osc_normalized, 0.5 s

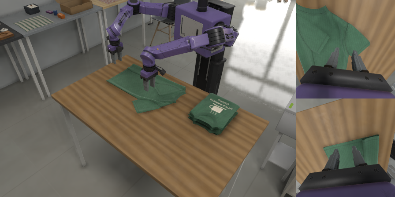R 561 -239 114, 0 0 -100, -98 -19 0, 42. L 556 142 119, 0 0 -100, 98 20 0, 41. Base. Camera 1159 1025 941, -42 -63 -65, -82 57 -2

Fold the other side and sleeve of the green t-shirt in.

[0.312, 0.166, -0.251, 0.001, 0.014, 0.067, 0.18, 0.324, 0.081, -0.260, 0.004, 0.005, 0.049, 0.13, 0.000, 0.000, 0.000]
